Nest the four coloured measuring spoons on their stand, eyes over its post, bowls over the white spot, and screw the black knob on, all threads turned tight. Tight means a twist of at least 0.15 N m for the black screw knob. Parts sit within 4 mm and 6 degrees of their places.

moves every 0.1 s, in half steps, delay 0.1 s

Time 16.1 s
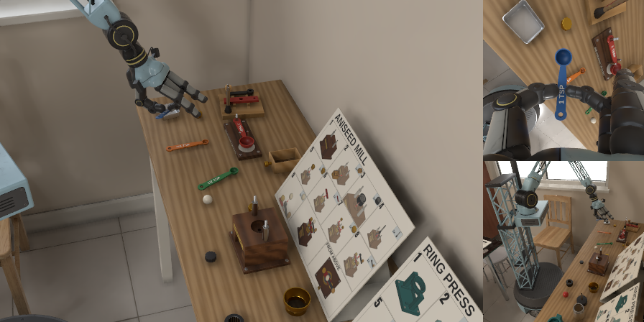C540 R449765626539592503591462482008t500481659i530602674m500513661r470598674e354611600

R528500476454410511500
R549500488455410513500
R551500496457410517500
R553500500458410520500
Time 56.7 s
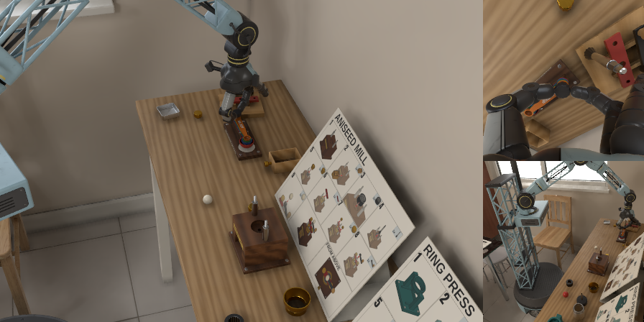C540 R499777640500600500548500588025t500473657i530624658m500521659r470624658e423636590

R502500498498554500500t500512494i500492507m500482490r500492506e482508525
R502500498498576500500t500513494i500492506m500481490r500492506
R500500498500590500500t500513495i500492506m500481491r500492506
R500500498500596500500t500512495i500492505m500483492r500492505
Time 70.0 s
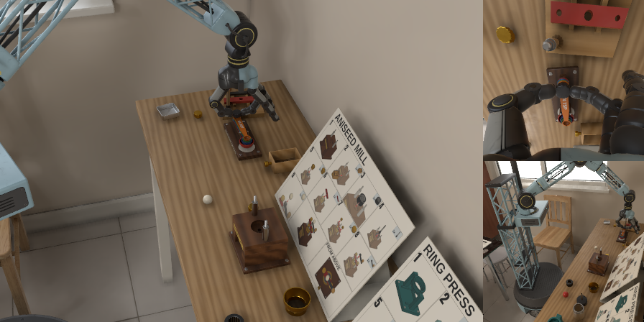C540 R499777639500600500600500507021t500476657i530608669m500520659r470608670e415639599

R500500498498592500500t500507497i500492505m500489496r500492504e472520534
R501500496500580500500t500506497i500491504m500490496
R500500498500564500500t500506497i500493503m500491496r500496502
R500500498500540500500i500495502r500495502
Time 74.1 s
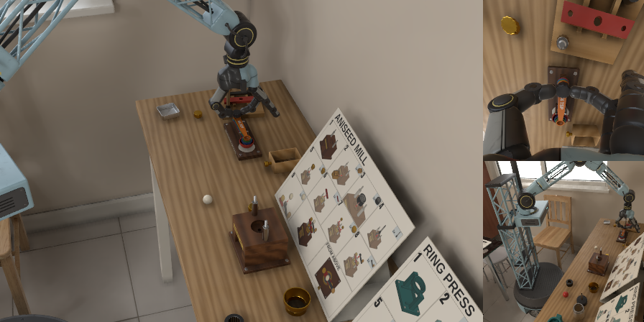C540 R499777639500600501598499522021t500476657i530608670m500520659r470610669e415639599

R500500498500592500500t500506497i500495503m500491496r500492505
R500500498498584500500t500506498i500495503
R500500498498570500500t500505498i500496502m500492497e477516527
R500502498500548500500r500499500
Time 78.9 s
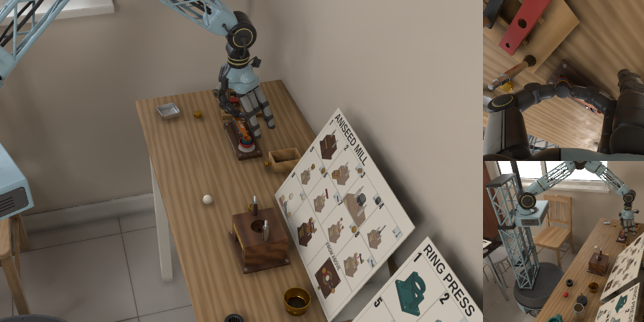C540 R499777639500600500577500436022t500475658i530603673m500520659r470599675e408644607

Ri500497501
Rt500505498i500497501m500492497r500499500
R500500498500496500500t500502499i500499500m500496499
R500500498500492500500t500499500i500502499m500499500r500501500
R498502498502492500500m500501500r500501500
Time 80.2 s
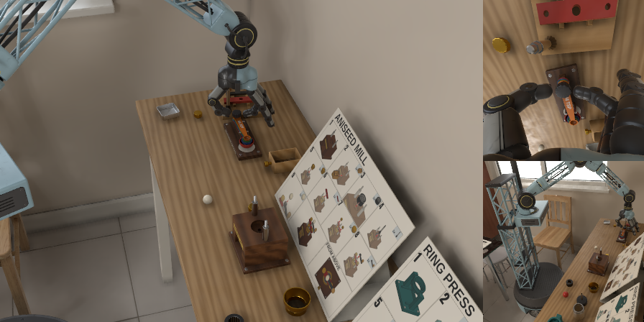C540 R499778639500600500600500509034t500469657i530604672m500527660r470602674e414640601

R498498502500404500500i500515489r500511493
R500500502500406500500i500511491r500512490
R500500500502414500500i500508494r500514488
R500498500502428500500r500512490
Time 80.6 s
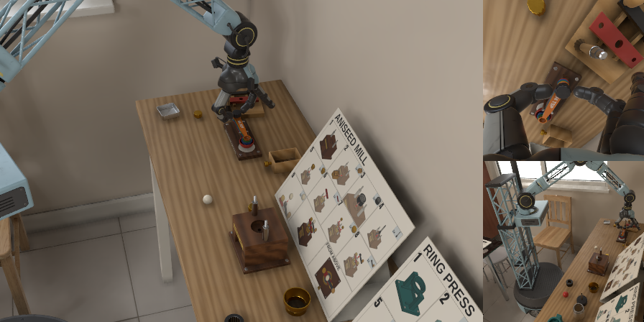C540 R499778639500600500569500573034t500470657i530621660m500527660r470614666e419638595

R498498502500450500500r500508493
R498500502500478500500
Rr500505496
hold
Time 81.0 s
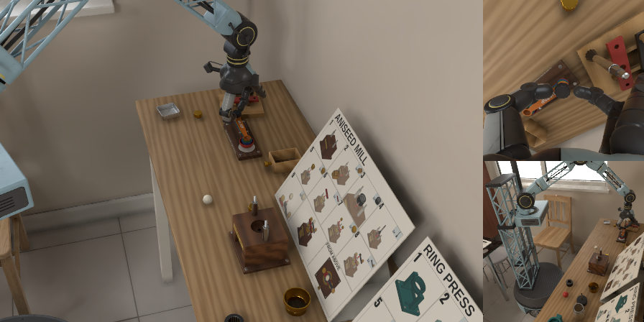C540 R499777640500600500544500590034t500470657i530624657m500527660r470621661e422636591

Ri500500499
R502500500500504500500t500503500m500497500
R502500500500508500500t500505500i500501499m500495500
R502500500500510500500
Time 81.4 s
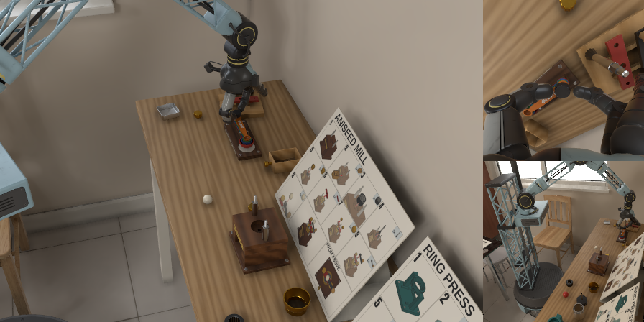C540 R499777640500600500546500589031t500471657i530624657m500526660r470625657e422636591

Rt500500501m500495500
Rt500502499i500498502m500495498r500498502
R500500500t500508496i500493506m500487493r500495504
R500500498498512500500t500514492i500493506m500479487r500493506
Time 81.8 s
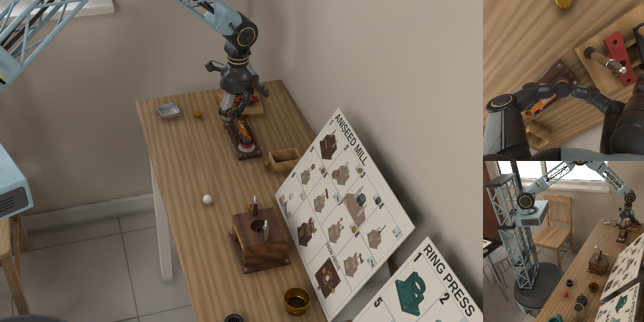C540 R499777640500600500549500587025t500473658i530624657m500521660r470624657e422636591

R500500498498538500500t500514493i500492506r500493506
R500500500500564500500t500514494i500492506m500480490r500492506
R500498498500582500500t500513495i500492506m500481491r500492506
R500498498500590500500t500512495i500492505m500483492r500492506
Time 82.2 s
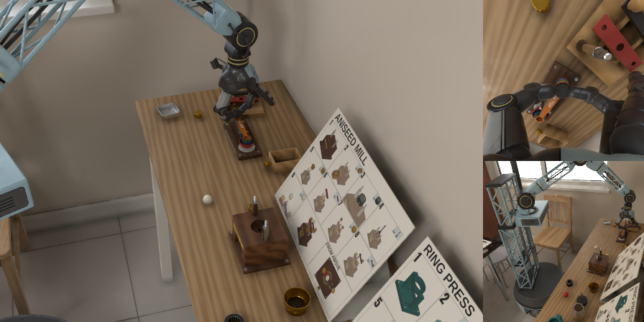C540 R499778639500600500576500565021t500475657i530615665m500520658r470615665e420637594

R502500498500594500500t500510496i500492505m500484493r500492505e470516534
R502500498498596500500t500509496i500492505m500485493r500492505
R500500498498594500500t500508497i500492505m500487495r500495503
R500500498500594500500i500492505m500488495r500495503
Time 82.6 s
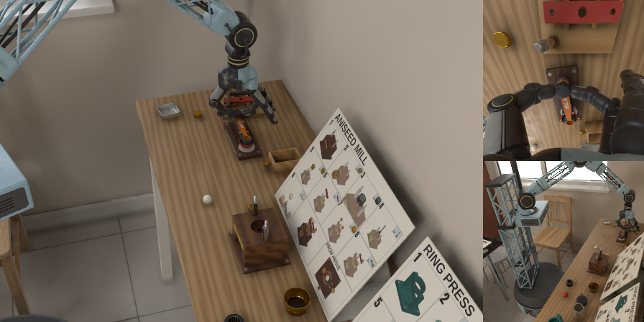C540 R499777639500600500600500499021t500475657i530605671m500520659r470606671e414640601

R501500496500590500500t500507497i500493503m500489495r500495503
R500502498498574500500t500506497m500490496r500496502
R502502498500554500500i500497501m500491496
R502500498500528500500i500497501r500499500
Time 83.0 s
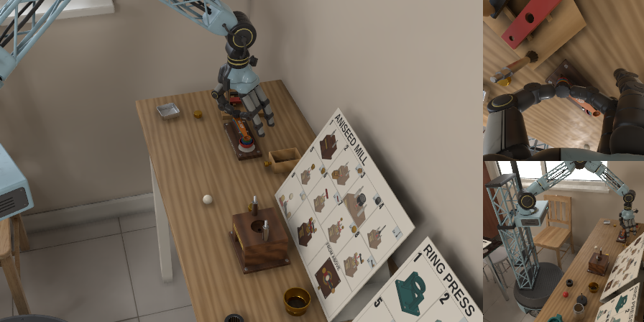C540 R499777639500600500581500442022t500475657i530597675m500520659r470601674e409643606

Rr500498501
Rr500497501
Rr500497501
Rt500504499m500494498r500499500
R500502498500494500500t500501500m500498500r500502499
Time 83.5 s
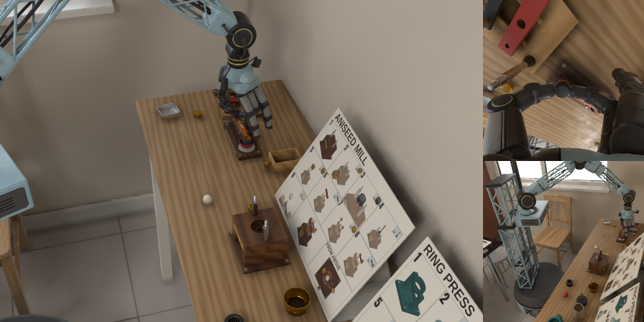C540 R499777639500600500576500436022t500475657i530595676m500520659r470597675e408644607

R500502498500490500500t500499500m500501500
hold
R502502500500488502500t500499500m500501500
R500500500500466502500m500501500
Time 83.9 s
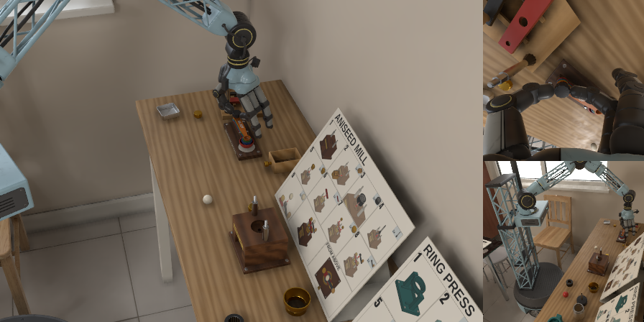C540 R499777639500600500580500439025t500473658i530595676m500521659r470599674e408644607

R500500500500442500500t500496500m500504500e512490486
R500500500502422500500t500496500m500504500
R500500502502412500500t500496500
R502498500502408500500t500499500i500513493m500503500r500512493
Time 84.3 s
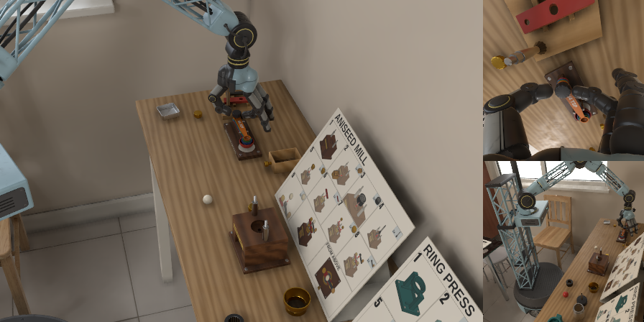C540 R499778639500600500598500483032t500470658i530595676m500525660r470599674e412642603

R500498502500406500500t500501500i500517491r500516490e522486475
R500498502500404500500i500521488r500516490
R498500502500404500500i500518488r500514489
R500500500502406500500i500513491r500511492
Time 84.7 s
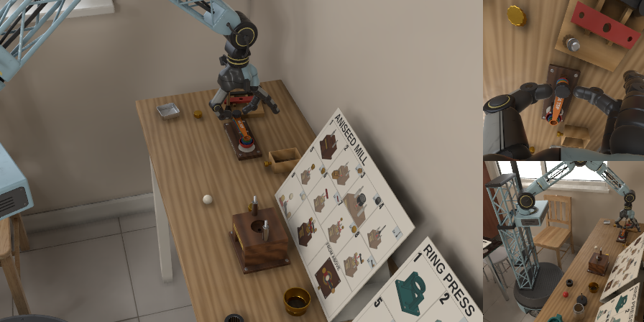C540 R499778639500600500585500552034t500470657i530613666m500527660r470615665e417639597

R500498502502420500500i500508493r500508494
R500498500500440500500
R498500500500466500500i500503497r500501499
hold
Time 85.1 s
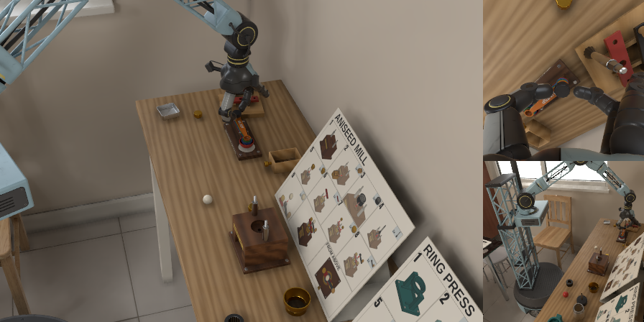C540 R499777640500600500546500589033t500470657i530620661m500527660r470624658e422636591

Ri500505496r500502498
Ri500505496
Rt500501500i500503497m500499500r500503497
R500500500500506502500t500505500m500496500e495504507
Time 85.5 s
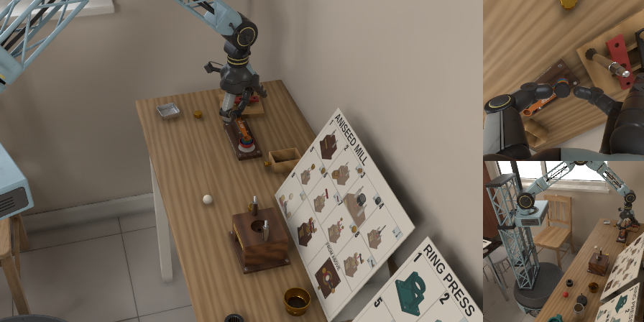C540 R499777640500600500545500590033t500470657i530624658m500527660r470622659e423636590

R500500500500510502500
R498500500500508500500m500496500
R500498500t500498500m500496500r500503497
Rt500502499i500502498m500495498r500502498
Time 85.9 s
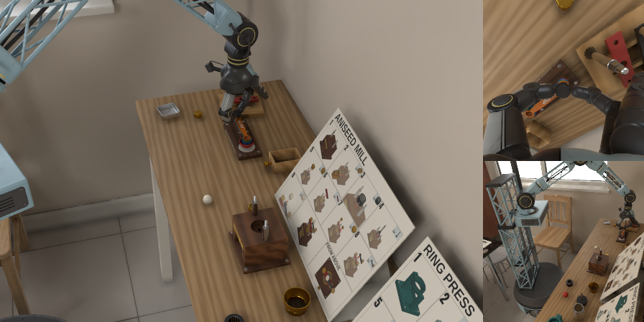C540 R499777639500600500549500587026t500474658i530622660m500523660r470622660e422637592

R500500502500502500500t500508496i500499501m500486493r500499501
R500500500500524500500t500516492i500496504m500478487r500496503
R500500498500552500500i500493506r500493505
R500498498498574500500t500515494i500492506m500479490r500492506
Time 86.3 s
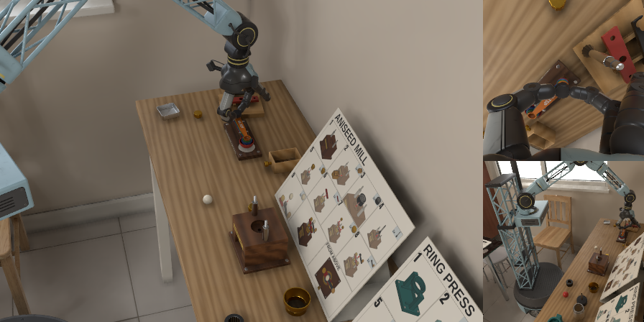C540 R499778640500600500560500580021t500475657i530618663m500520658r470618663e421637592

R500498498498588500500t500513495i500492506m500481491r500492506
R500500498500594500500t500512495i500493505m500483492r500492505
R500500498500594500500t500510495i500494504m500485493r500492505
R500500498498594502500t500509496m500487494r500494504
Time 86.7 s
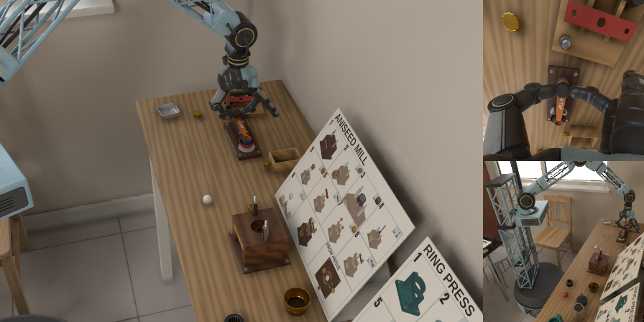C540 R499777639500600500597500526021t500475657i530610669m500520659r470608670e416639598

R500500498498594502500t500508497m500488495r500493504e472522534
R500500498498594500500t500507497i500497501m500490496r500495503
R500500498500582500500t500506497i500497501r500498501
R500502498500566500500i500497502m500491496r500498501
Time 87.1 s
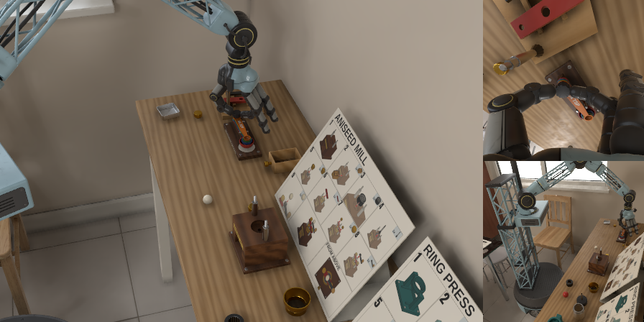C540 R499777639499600500590500457022t500475658i530605672m500520659r470601674e410643605

R500500498500540500500i500494503
hold
R500500498500502500500i500497501
Ri500497501r500499500
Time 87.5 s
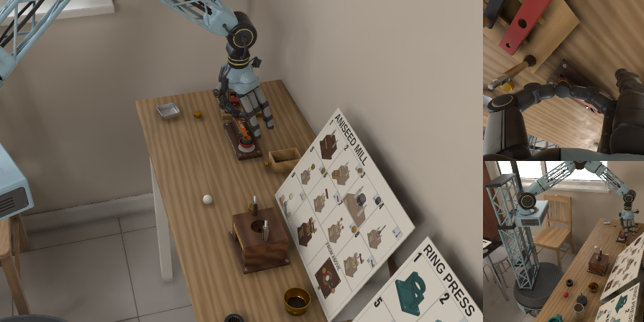C540 R499777639499600500577501436022t500475657i530599675m500520659r470600674e408644607

Rt500506498i500497501m500492497
R500500498500496500500t500503499i500499501m500496499
R500500498500490500500t500499500i500501500m500499500r500501500
Rm500501500
R500502500500496500500t500499500
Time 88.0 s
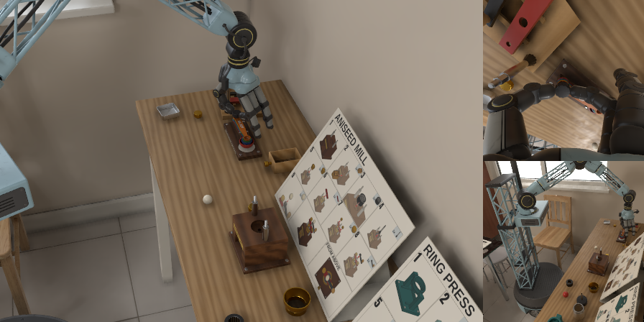C540 R499777639500600500579500439023t500474658i530598675m500521660r470599674e409644607

R500500500500480500500t500499500m500501500
R500500500500454500500t500498500m500502500
R500500500502430500500t500496500m500505500e515488482
R500498502502414500500t500496500m500504500
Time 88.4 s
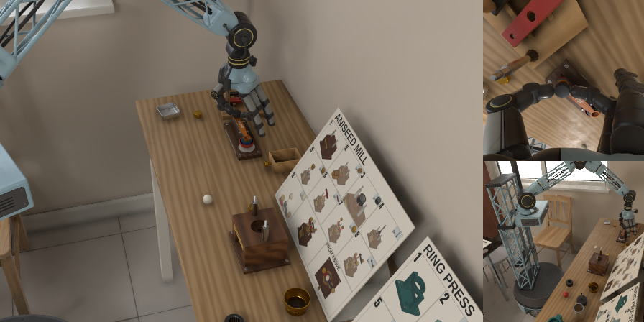C540 R499778639500600499589500454026t500472658i530598675m500522660r470600675e410643605

R500498502500406500500i500504498m500503500r500503498
R500500502500404500500t500499500i500515491m500502500r500513492
R500500502502406500500t500501500i500520487r500514491
R500498502502406500500i500519487r500514490
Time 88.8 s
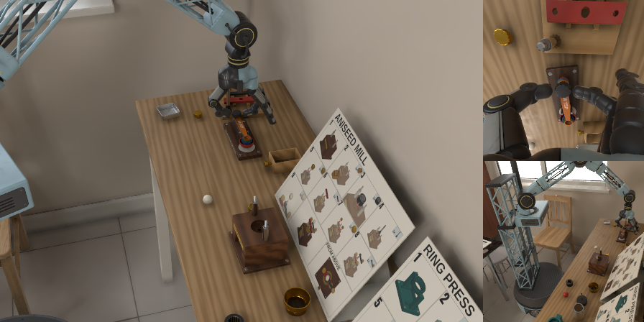C540 R499778639500600499598500521033t500469658i530603673m500526660r470603673e415640600

R500498500502406500500i500513490r500512491
R500498500500414500500i500507494r500511491e522492475
R500498500500430500500i500503497
R498500502500454502500i500504496
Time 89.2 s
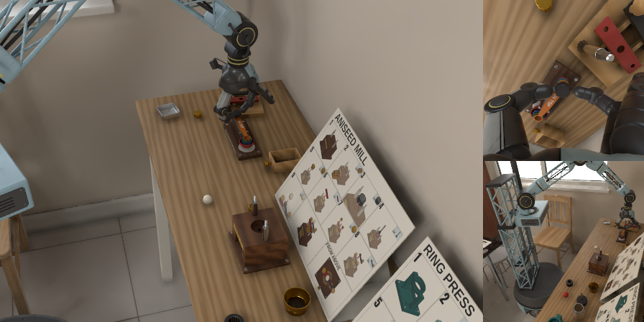C540 R499777639500600500562500579033t500470658i530621660m500527660r470620661e421637593

R500500500500480502500r500502498
hold
hold
hold
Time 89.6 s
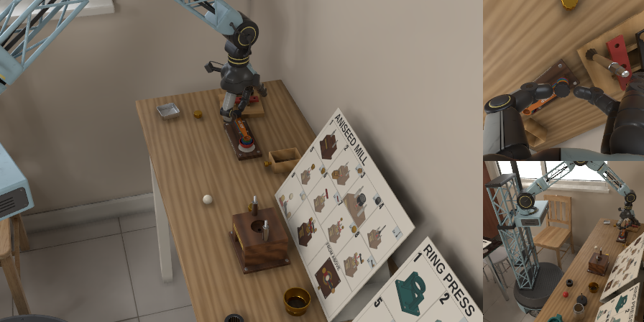C540 R499777640499600499543501590033t500470658i530620661m500527660r470624657e423637591

R498502500502508498500t500504500i500504496m500497500
R498504500502512498500t500505500m500496500
Rm500496500
R500500498t500500501m500496500
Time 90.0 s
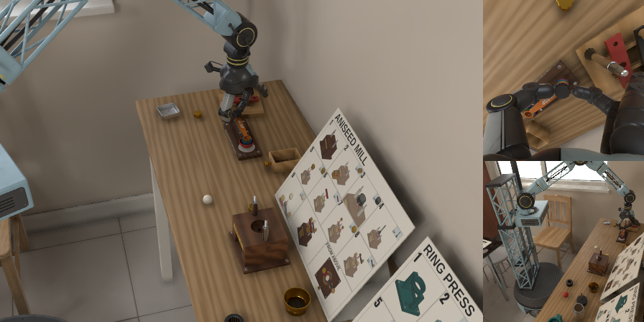C540 R499778640500600501548499588028t500473658i530620661m500524660r470624657e422636591

Rt500500499m500498499
R500500500500506500500t500505497i500502498m500490495r500495504
R500500500500528500500t500512494i500499501m500482490r500493506
R500500498500554500500t500514493i500495504m500478488r500492506
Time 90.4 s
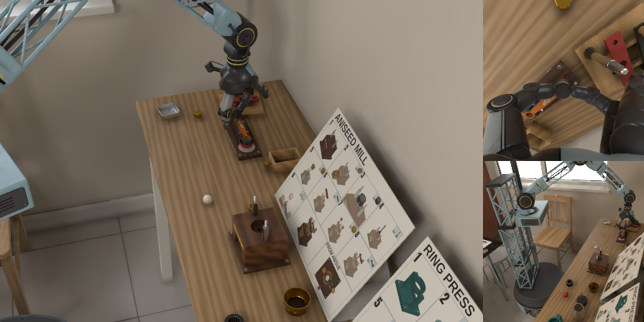C540 R499778640500600501552499585023t500474657i530619662m500521658r470622659e422636591

R500500498500576500500t500512494i500494505m500481490r500492506
R500498498500588500500t500513495i500493505m500480491r500492506e472514536
R500498498498594500500t500512495i500494504m500482492r500492505
R500500498498596500500t500511496i500496503m500483493r500492505
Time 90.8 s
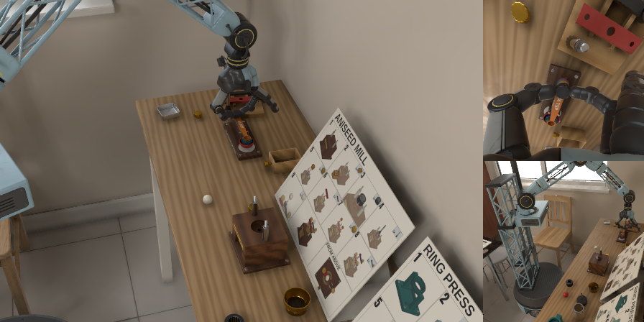C540 R499778639500600501591500542020t500476657i530611668m500520658r470613666e417638597

R501500496500596500500t500509496i500499500m500485493r500492505
R501500496500594500500t500507497m500487495r500492505
R501500496500590500500i500501499m500489495r500492505
R501502496500580500500t500506498i500496502m500490496r500491504
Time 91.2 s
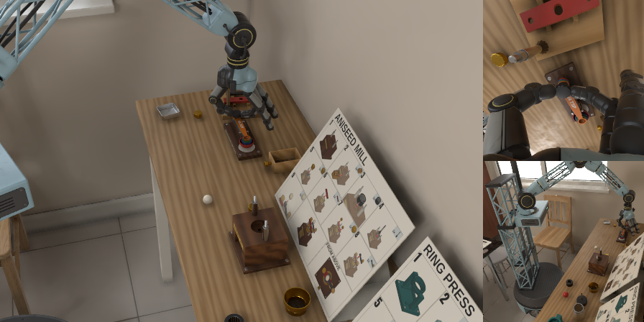C540 R499778639501600500596500471021t500476657i530607671m500520659r470603672e411642603

R499502496500566500500i500493504m500491496r500493503
R498500498500540500500t500505498i500494503r500495502
Ri500495503
R501502496500502500500i500496502
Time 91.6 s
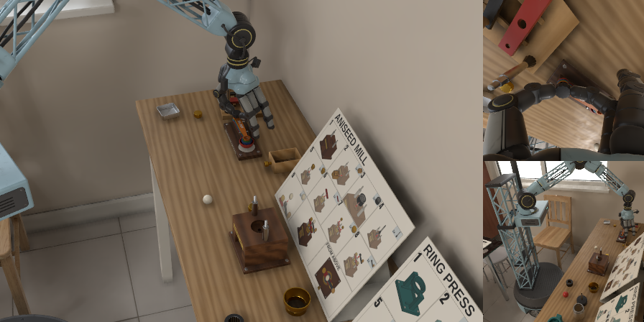C540 R499778639501600500576500435021t500475658i530601674m500520659r470595676e408644607

Ri500496502m500492497
R500500500500500500500i500498501
hold
Ri500498500
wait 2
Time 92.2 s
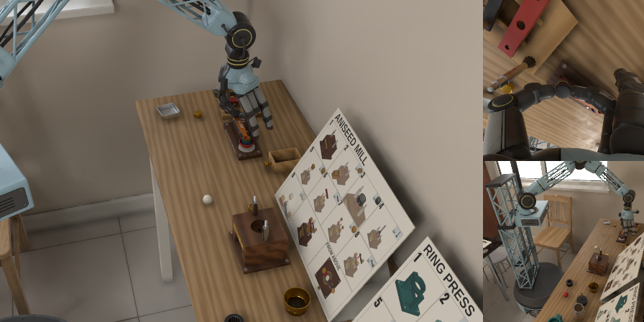C540 R499778639501600500576500435022t500475658i530596676m500520659r470595676e408644607

R498500498500494500500t500503499m500496498
R498502498500490500500t500500501i500502500m500499500
Rt500499500m500501500
R500500498500494500500t500499500i500501500
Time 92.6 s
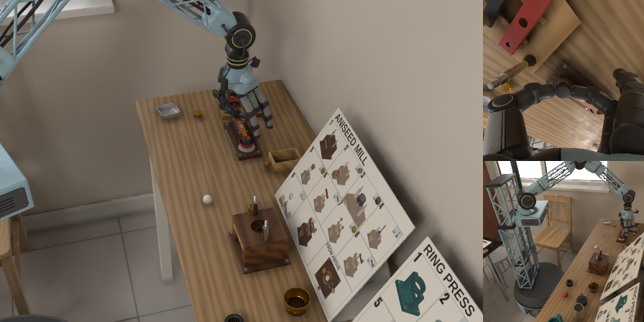C540 R499778639501600500579500438023t500475658i530597675m500521659r470595676e408644607

R500502498500472500500t500499500m500501500
R500500498500446500500t500498500m500501500
R500500500502426500500t500495500m500504500
R500500502502412500500t500495499
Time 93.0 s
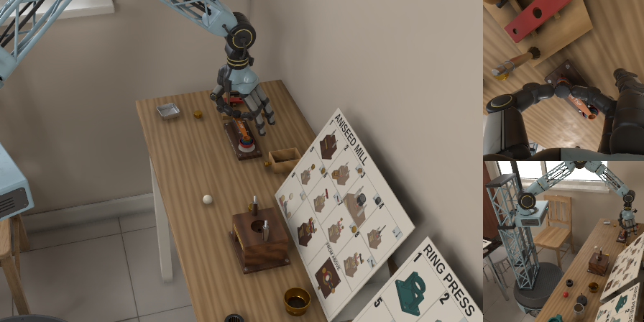C540 R499778639501600500593499463027t500473658i530597675m500523659r470595676e410643605

R500500502500406500500t500497500
R500498502500406500500t500500499i500513493m500502500r500514493e522488475
R500498502500406500500t500501500i500517490r500517491
R500498500500404500500i500521486r500520488
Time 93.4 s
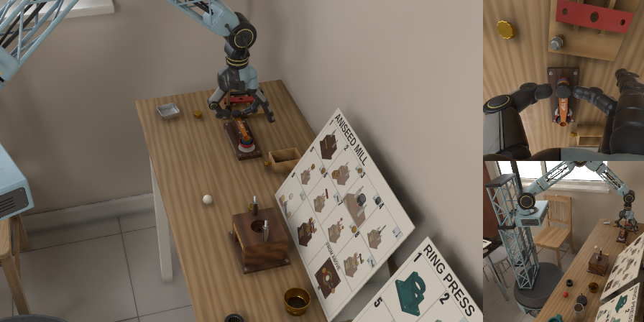C540 R499778639500600500595500532033t500469657i530603672m500526659r470601673e415639599

R500498500500406500500r500517488
R500498502500420500500i500511491r500513490
R498500502500438500500r500509493
R500500500500464500500i500505496
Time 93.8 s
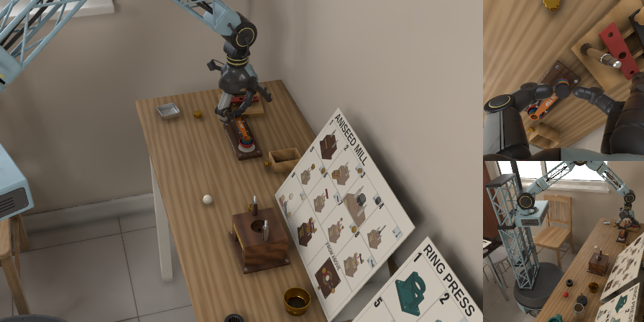C540 R499778640501600500556500583033t500470657i530621660m500527660r470621660e421637592

hold
hold
hold
R500500500500506502500t500503500m500498500
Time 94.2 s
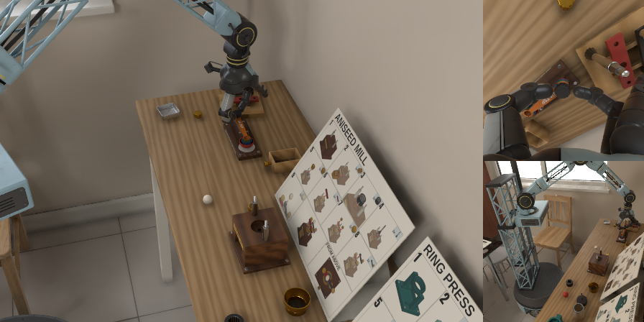C540 R499778640501600500547500588033t500470657i530625657m500527660r470624657e422636591

R500500500500512502500t500505500m500496500
hold
Rt500504501m500496501
Rt500498500m500496500
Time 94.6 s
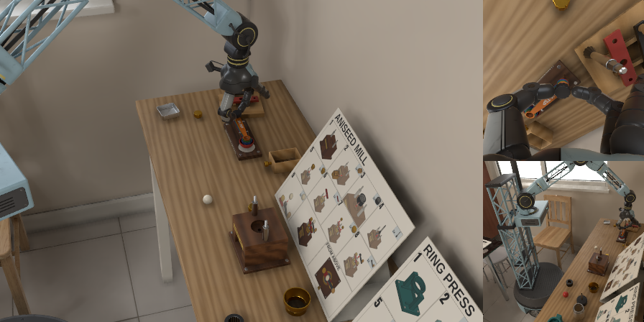C540 R499778640500600500552500586026t500473658i530625657m500523660r470624657e422637591

R500500500502506500500m500495500
R500500500500528500500t500502498m500496498
R500500498500554500500t500510496i500496503m500486493r500497503
R500500498500574500500t500516493i500492506m500478487r500493506e477510529
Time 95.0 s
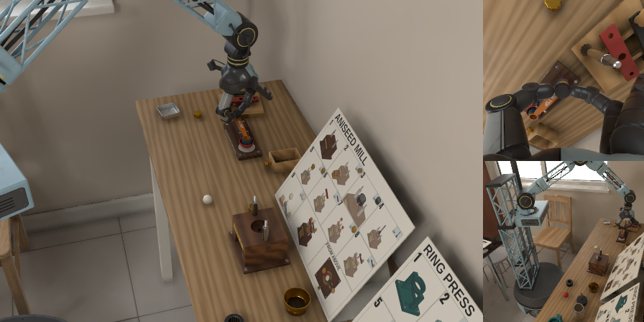C540 R499778640500600500564500577024t500473657i530625657m500521660r470624657e422637592

R503500496498588500500t500517492i500492507m500474484r500493506
R500500498498594500500i500492506r500492506
R501500496500594500500t500517492i500492506m500473485r500492506
R501500496500594500500i500492506r500492506
